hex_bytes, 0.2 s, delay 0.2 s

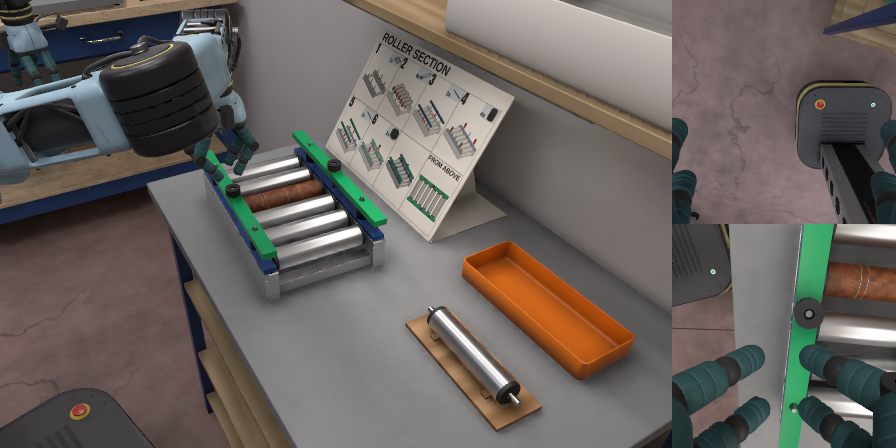R -184 496 836, 0 100 0, 85 0 53, 20, tips 19 -19 129, 19 17 128, -19 17 128, -19 -17 128. L -616 490 1151, 0 100 0, 71 0 -71, 112, tips 19 66 131, 19 -66 131, -19 -66 131, -19 66 131. Base. Camera 1482, 0 59 81, 100 0 0

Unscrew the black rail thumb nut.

8457F88267ED7F4B6CA8E800800800800800800800800800800800800800800800800800800000800800800800800800800800800800800800800800800
